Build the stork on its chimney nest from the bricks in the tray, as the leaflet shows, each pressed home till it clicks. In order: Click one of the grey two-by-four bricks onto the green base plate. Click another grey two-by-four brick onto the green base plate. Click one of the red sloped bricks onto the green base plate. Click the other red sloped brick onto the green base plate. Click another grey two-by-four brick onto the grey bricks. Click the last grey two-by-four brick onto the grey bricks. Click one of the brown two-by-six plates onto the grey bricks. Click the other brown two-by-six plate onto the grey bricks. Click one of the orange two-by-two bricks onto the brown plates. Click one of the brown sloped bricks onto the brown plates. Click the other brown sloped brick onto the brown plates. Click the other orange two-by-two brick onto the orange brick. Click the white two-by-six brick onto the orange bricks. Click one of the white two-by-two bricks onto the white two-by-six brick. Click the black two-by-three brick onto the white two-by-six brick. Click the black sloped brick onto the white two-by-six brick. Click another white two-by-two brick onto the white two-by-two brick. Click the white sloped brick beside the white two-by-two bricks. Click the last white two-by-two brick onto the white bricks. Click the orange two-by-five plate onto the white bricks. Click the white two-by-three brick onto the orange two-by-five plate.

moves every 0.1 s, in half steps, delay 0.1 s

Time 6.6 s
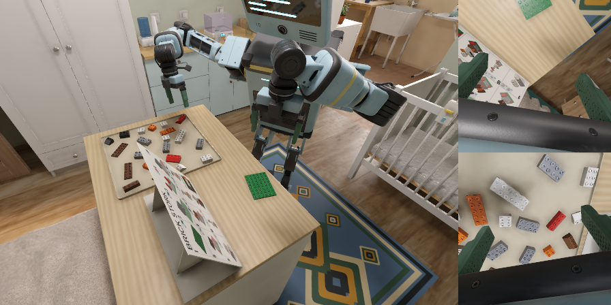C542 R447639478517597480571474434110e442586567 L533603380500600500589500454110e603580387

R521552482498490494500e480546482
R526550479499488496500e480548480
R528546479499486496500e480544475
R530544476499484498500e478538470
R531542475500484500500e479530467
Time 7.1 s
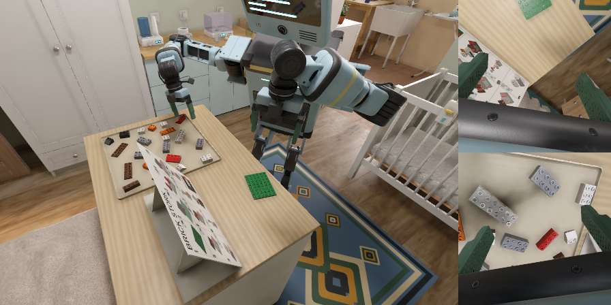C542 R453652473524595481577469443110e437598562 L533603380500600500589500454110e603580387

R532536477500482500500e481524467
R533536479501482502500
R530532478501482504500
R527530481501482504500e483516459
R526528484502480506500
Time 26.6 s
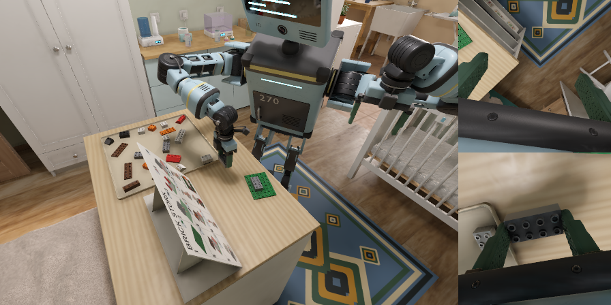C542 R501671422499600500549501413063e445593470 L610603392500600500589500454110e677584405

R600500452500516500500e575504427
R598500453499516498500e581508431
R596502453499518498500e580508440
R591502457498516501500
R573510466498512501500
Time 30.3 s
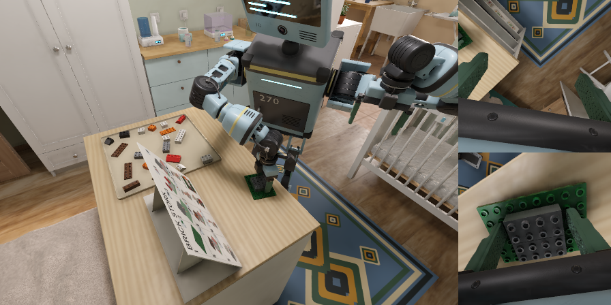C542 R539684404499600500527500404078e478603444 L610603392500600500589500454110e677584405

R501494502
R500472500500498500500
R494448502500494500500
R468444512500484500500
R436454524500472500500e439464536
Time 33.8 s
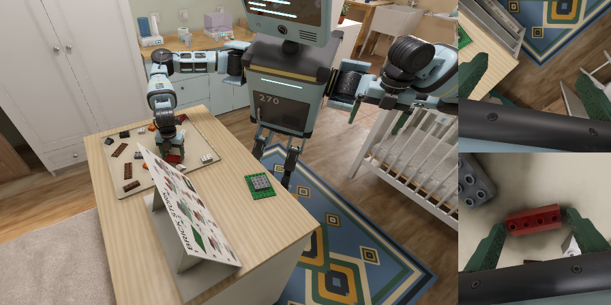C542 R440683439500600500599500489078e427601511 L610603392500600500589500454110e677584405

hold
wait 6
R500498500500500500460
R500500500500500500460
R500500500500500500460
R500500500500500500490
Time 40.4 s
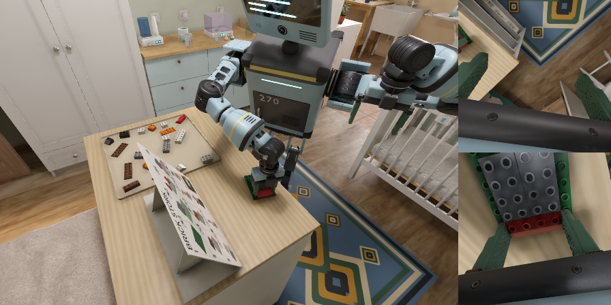C542 R538683392499600499596501527063e483606442 L610603392500600500589500454110e677584405

hold
hold
R500498500
R500478500500498500500
R499454503
R481446522502492499500
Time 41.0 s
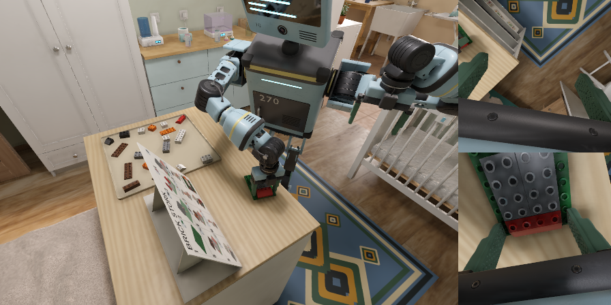C542 R538682392499600499596501527078e483605442 L610603392500600500589500454110e677584405

R455454547502486499500
R434472563500484500500e421468540
R426488570500484500500e415474551
R424498576502482499500e415484558
R424498577502482499500e416490566
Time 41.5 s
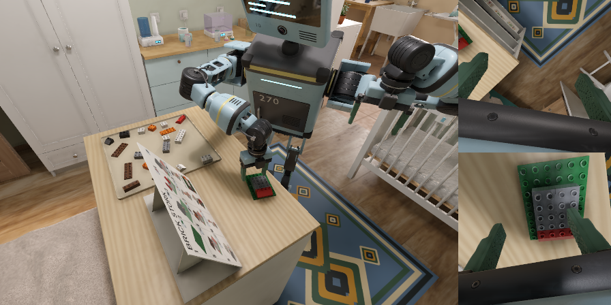C542 R525672404499600499592501538078e466596451 L610603392500600500589500454110e677584405

R424500577500482500500e423490569
R424498576501482502500e429488573
R422498576503484501500e430494582
R424498576502484499500e435496588
R424498577502482499500e440498595
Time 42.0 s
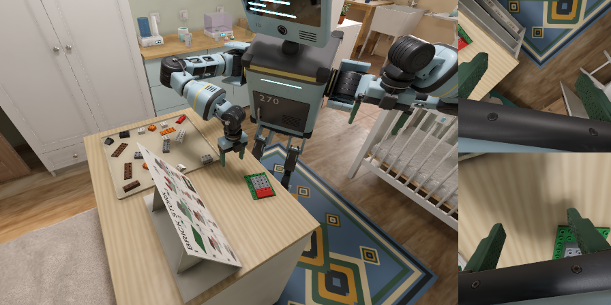C542 R504671425500600499585501553078e445594470 L610603392500600500589500454110e677584405

R424498576501482502500e447498599
R424498577501484502500e454502605
R425498579503484501500e460504611
R425498579502482499500e466510621
R427498579500482500500e477514626
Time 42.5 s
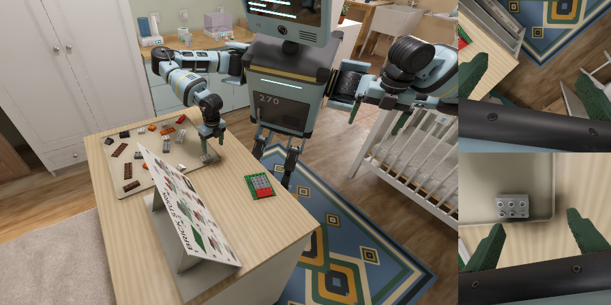C542 R483670445500600499575500566078e430594498 L610604392500600500589500454110e677584405

R430498582501484502500e486518629
R430498582501484502500
R433500585502484499500
R434498587502482499500
R437500588501482502500
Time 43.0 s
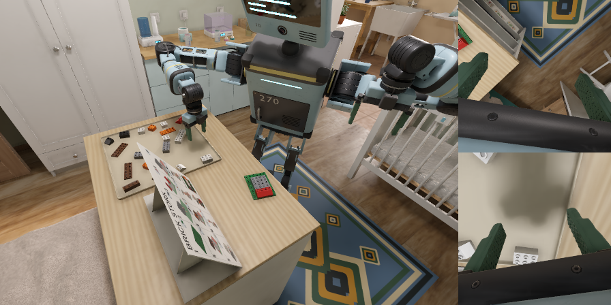C542 R464669467501600499564500577078e427600535 L610603392500600500589500454110e677584405

R439500589501484502500
R445500593502484499500
R450500594502482499500e569550611
R454500599501482502500e580550600
R459500601501484502500e586540592
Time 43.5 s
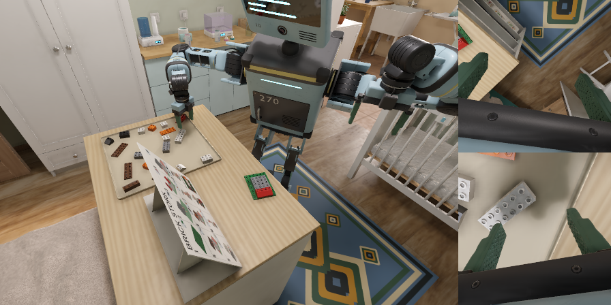C542 R447669491501600500550500587078e441613569 L610603392500600500589500454110e677584405

R462500599501484502500e587530578
R464500597503484501500e581524563
R469510578501486502500e566512546
R480526555502488499500e545510530
R489520528e523506515
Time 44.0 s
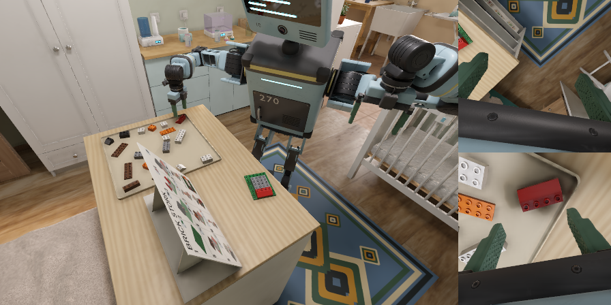C542 R437670516500600500537500593078e463621589 L610603392500600500589500454110e677584405

R495506508501498502500e505496502
Re500498500
hold
hold
hold
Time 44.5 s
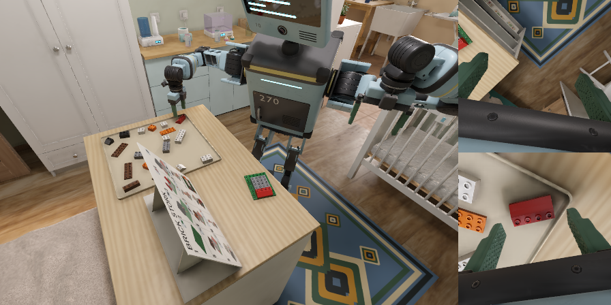C542 R436673520500600500534500594078e466622591 L610604392500600500589500454110e677584405

hold
R502514493500498500500
R503528490
R502538493500498500500
R501540497e499504498
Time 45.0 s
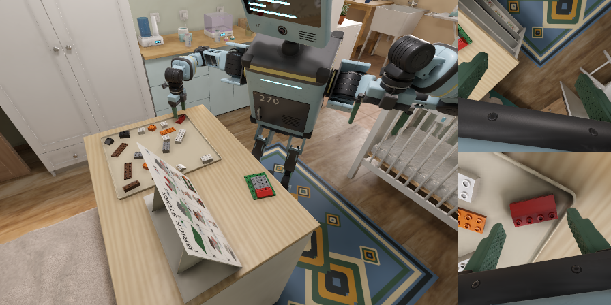C542 R436676518500600500533500594078e465621590 L610603392500600500589500454110e677584405

R500532500
R500520500
R500510500
hold
hold
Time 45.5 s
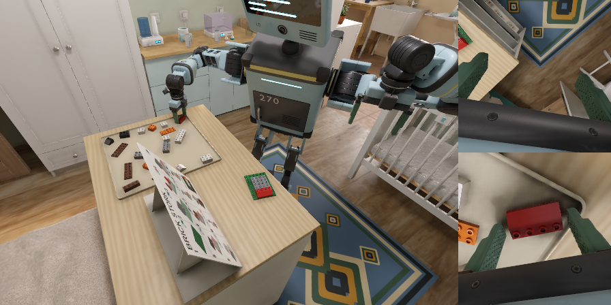C542 R436683518500600500532500595078e465621590 L610603392500600500589500454110e677584405

R500500500500500500460
R500500500500500500460
R500500500500500500460
R500500500500500500460
R500494500500500500490
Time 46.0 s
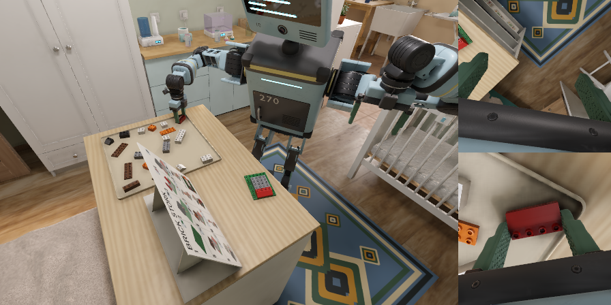C542 R436683518500600500532500595063e465621590 L610603392500600500589500454110e677584405

R500470500500500500490
R502444495500502500490e497500497
R508438465500508500500e472502483
R515450432499516498500
R521472409501520497500
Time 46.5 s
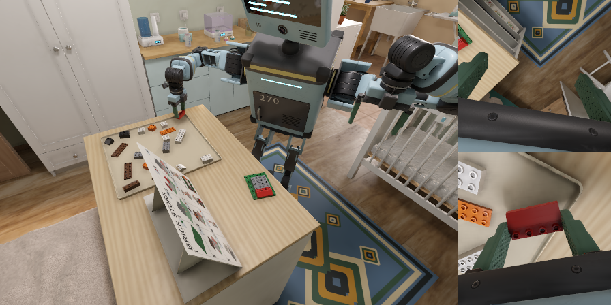C542 R437672513500600500536500593063e463621588 L610603392500600500589500454110e677584405

R525490397502520499500
R530498391500520500500e409464410
R537500394498522501500
R548500399497522499500
R555500402499520498500
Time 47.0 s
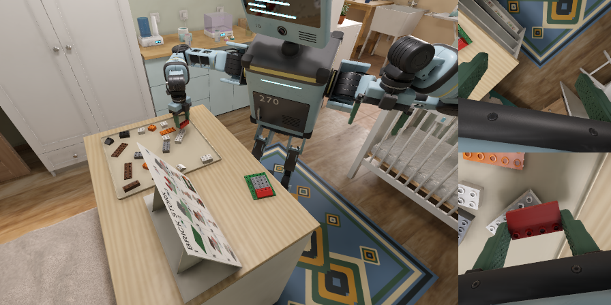C542 R446669486500600500554500584063e439612566 L610603392500600500589500454110e677584405

R564502408499520498500
R571500411498522501500e460446370
R576500418498522501500
R579498421497520499500
R583502424499520498500
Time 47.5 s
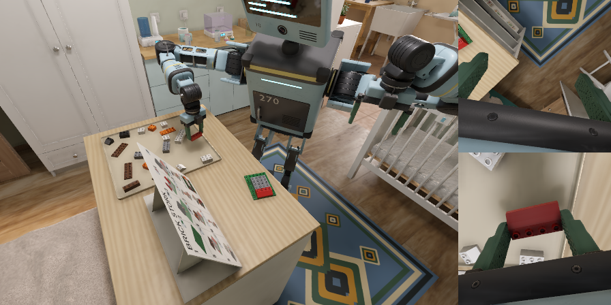C542 R465670463500600500569500572063e427598531 L610603392500600500589500454110e677584405

R585500425499522498500
R587500429499522498500e522480370
R588500433497520499500e533478377
R590500432497520499500
R591500434499520498500
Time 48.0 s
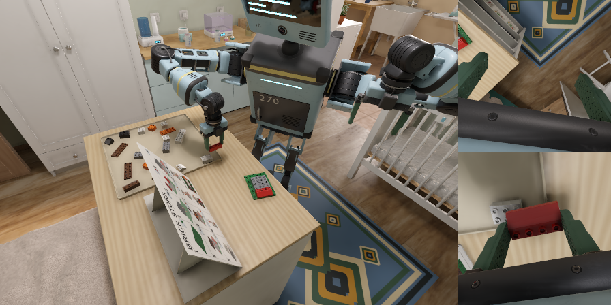C542 R489670444500600499582500557063e431592495 L610603392500600500589500454110e677584405

R591502436499520498500
R591500436500520500500e561498400
R589500437500522500500e571500405
R591500436497522499500e575504414
R589500437497520499500e574506425
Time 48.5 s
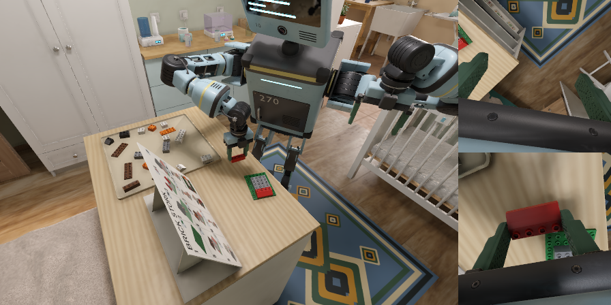C542 R514670427500600500592500540063e448592466 L610603392500600500589500454110e677584405

R584502439499518498500e577508433
R565512452500514500500
R546520468498508501500
R522520483
R504512494499502498500
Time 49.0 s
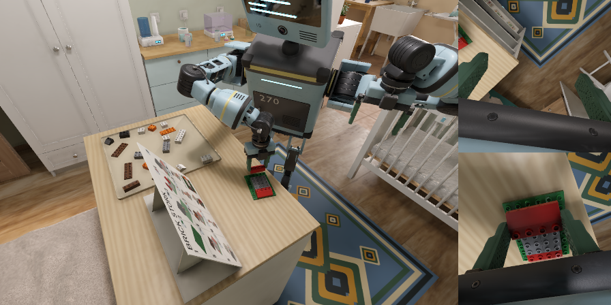C542 R533673415500600499596500528063e466594451 L610603392500600500589500454110e677584405

R498506501
R498504501500500500500
hold
hold
hold
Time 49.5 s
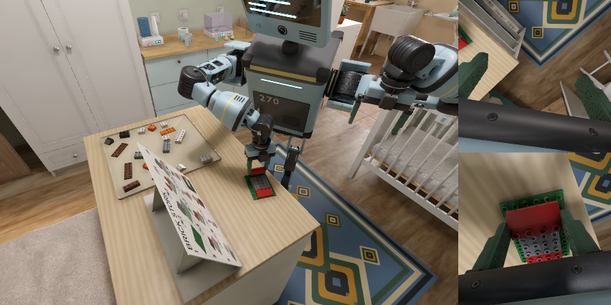C542 R533675414501600499596500527063e467596450 L610603392500600500589500454110e677584405

R497504503
R495512504
R496524501
R498532501
R500526500
R501514497
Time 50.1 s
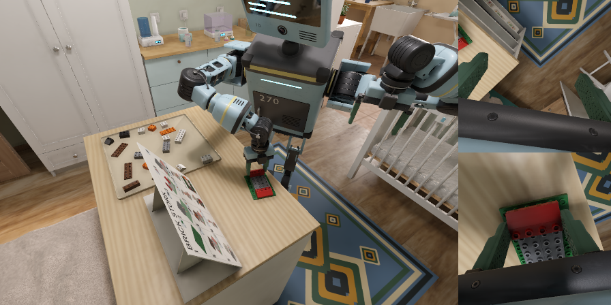C542 R532679415500600499596500527063e467599450 L610603392500600500589500454110e677584405

R501508497
R499510498
R500516500
R500520500
R500528500
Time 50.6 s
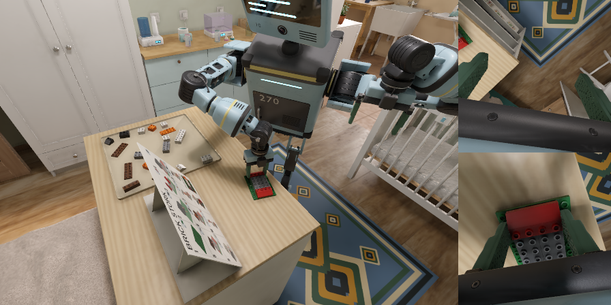C542 R532682415501600499596500527063e467601450 L610603392500600500589500454110e677584405

R500532500
R498528501
hold
R498516501e502500499
R498506501
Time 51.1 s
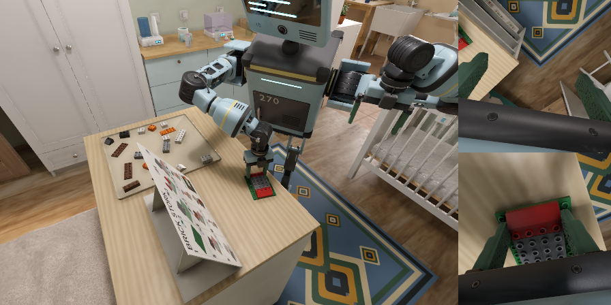C542 R532683414501600498596500527063e467601450 L610603392500600500589500454110e677584405

R500504500
hold
hold
R500500500500500500500
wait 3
R500500500500500500515
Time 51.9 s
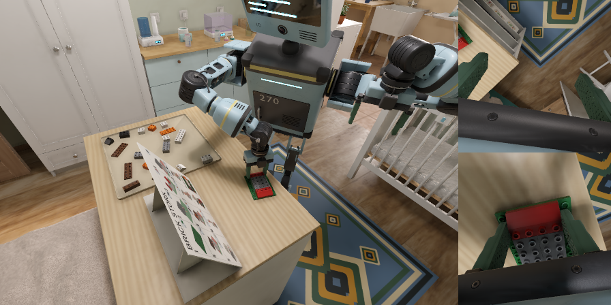C542 R532683414500600498596500527063e468600449 L610603392500600500589500454110e677584405

hold
hold
hold
R500490500
R499462503
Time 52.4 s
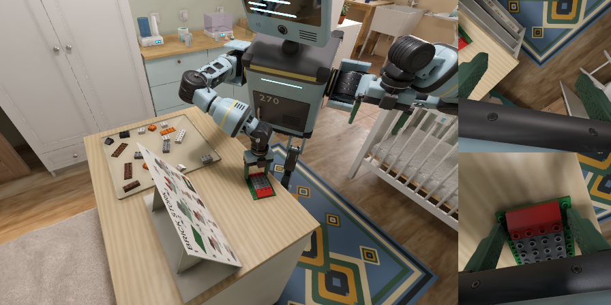C542 R532683414500600498596500527078e468600449 L610603392500600500589500454110e677584405

R484444508
R449452523502502499500
R418470537e431474556
R401486543500502500500e423480569
R398496547501502502500e427488574
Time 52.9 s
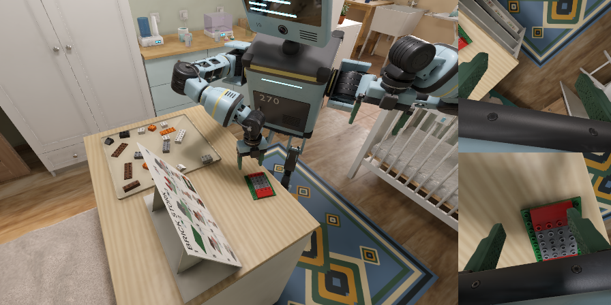C542 R522672419501600499596499527078e458594457 L610603392500600500589500454110e677584405

R400498546501504502500
R398498547
R398498547
R398500547502502499500e450500594
R398500547503504501500e457498595
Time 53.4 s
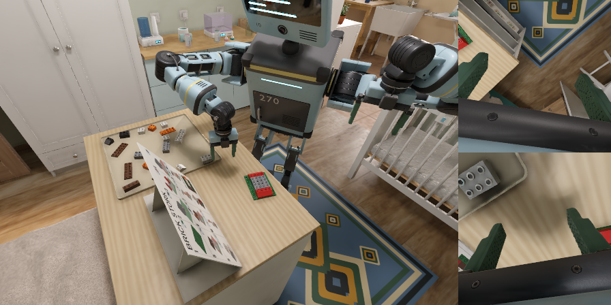C542 R494671431500600499597500524078e438593480 L610603392500600500589500454110e677584405

R400498546501504502500e464506597
R400498546e471506599
R396498547500502500500
R398500547500504500500
R398502547503504501500
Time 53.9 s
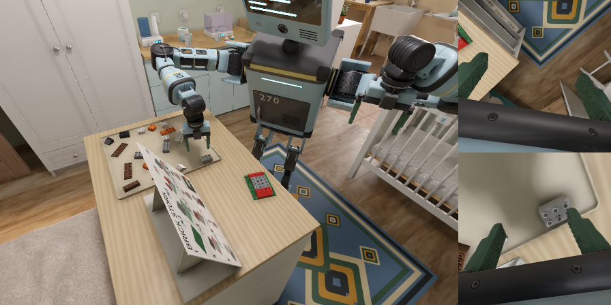C542 R466670443500600499598500522078e428594508 L610603392500600500589500454110e677583405

R397498545
R400498546501502502500
R402500545500504500500
R411506542
R433518532501502502500
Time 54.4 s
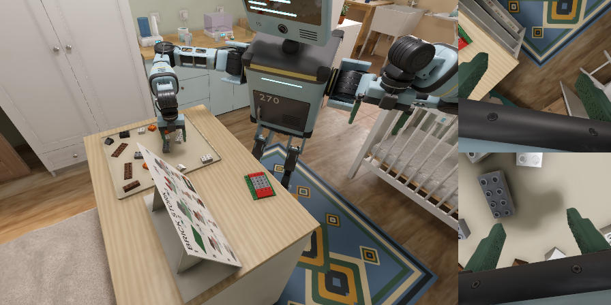C542 R438670455500600500598500519078e427599530 L610603392500600500589500454110e677583405

R458522518
R481514507
hold
R500500500
hold
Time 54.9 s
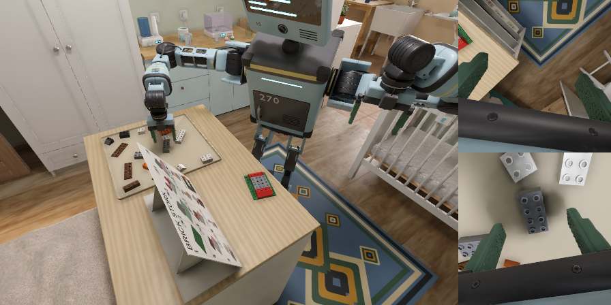C542 R428674459500600500598500518078e427601535 L610603392500600500589500454110e677583405

R499506498500502500468
R500518496e497494493
R500530496
R499536498
R500538500
R500530500
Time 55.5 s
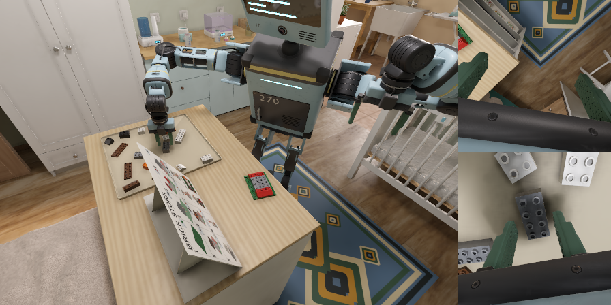C542 R428680458500600500598500518046e427601533 L610603392500600500589500454110e677584405

R500518500
hold
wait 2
R500500500500500500460
R500500500500500500460
R500500500500500500460
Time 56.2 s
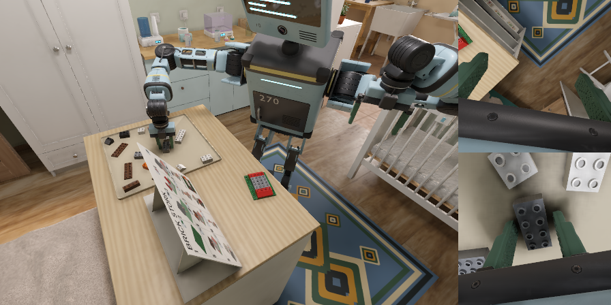C542 R428684458500600500598500518046e427602531 L610603392500600500589500454110e677584405

hold
hold
R500500500500500500460
R500500500500500500490
R500500500500500500490
R500490500500500500490
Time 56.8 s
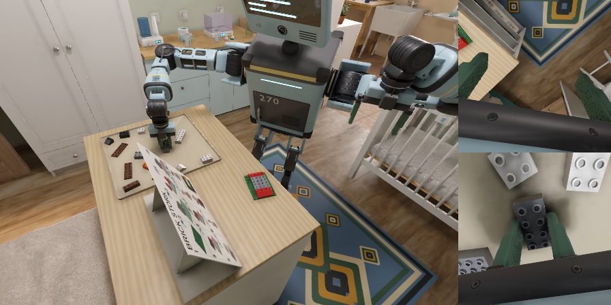C542 R428684458500600500598500518031e427602531 L610603392500600500589500454110e677584405

R500464500
R507442497500494500500
R527436486500482500500
R548448475500470500500
R566470465500464500500e496476461
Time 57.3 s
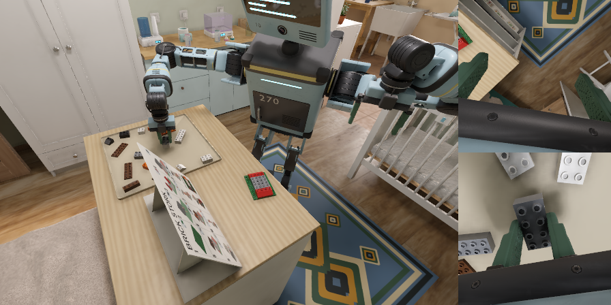C542 R430674457500600500597501523031e427600533 L610603392500600500589500454110e677584405

R575490461500464500500
R578496458500464500500
R581496459500464500500
R581496459500464500500
R580496457499464498500
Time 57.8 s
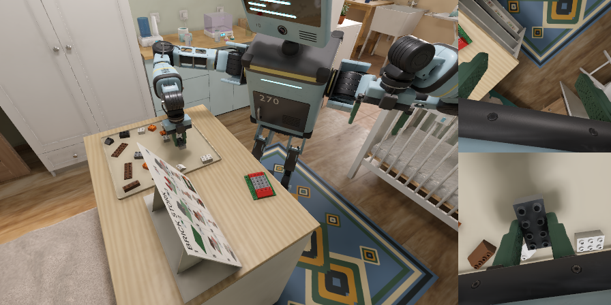C542 R450669448499600500584501554031e427596519 L610603392500600500589500454110e677584405

R580496457499466498500e511484426
R581496459500466500500e514480424
R581494459500464500500e521484419
R581496459500464500500e524492421
R578498458499466498500e530492420
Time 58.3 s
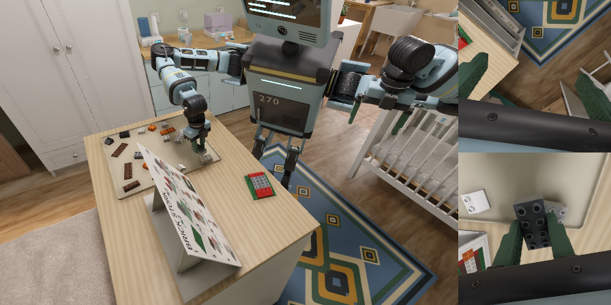C542 R473668437499600500561501579031e431592498 L610603392500600500589500454110e677584405

R579498460499466498500
R581496459500464500500
R581500461500464500500
R581496459499464498500e547496427
R578496458497466499500
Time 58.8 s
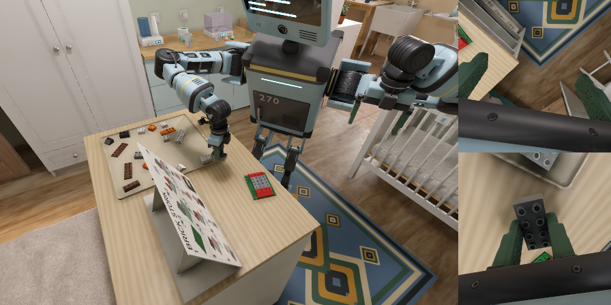C542 R495668426499600500531500595031e441591477 L610603392500600500589500454110e677584405

R578498458498464501500
R579500460500464500500
R581498459500464500500e560504439
R581498459499464498500e563500445
R579498460499466498500
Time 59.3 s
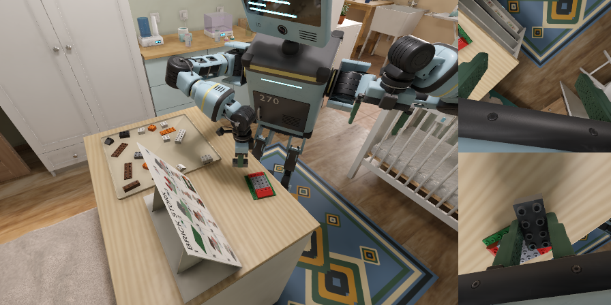C542 R517667416499600500498500600031e456591459 L610603392500600500589500454110e677584405

R574504464500470500500
R558516472498478501500
R538520482497486499500
R516516492
R503510497500498500500
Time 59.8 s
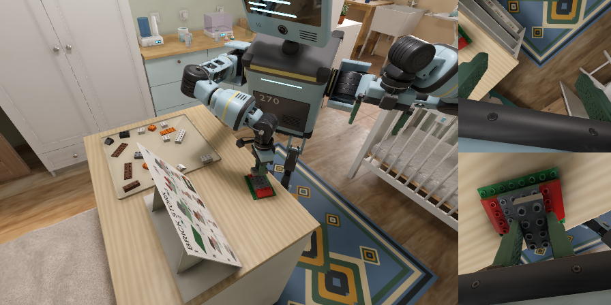C542 R534670407500600500474500597031e471595448 L610603392500600500589500454110e677584405

R497506499
hold
hold
hold
R498512501
